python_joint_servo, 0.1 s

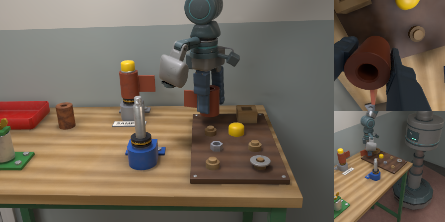R joints 0 56 89 1 35 19, 642 1 46, 0 1 -100, 34 94 1, 50. Torso joints 330. Camera 424 831 399, 33 -86 -39, -94 -34 -5
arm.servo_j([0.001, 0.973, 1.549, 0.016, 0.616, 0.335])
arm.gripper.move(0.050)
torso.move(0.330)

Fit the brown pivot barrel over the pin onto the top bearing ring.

arm.servo_j([-0.037, 0.929, 1.521, -0.003, 0.686, -0.013])
arm.gripper.move(0.041)
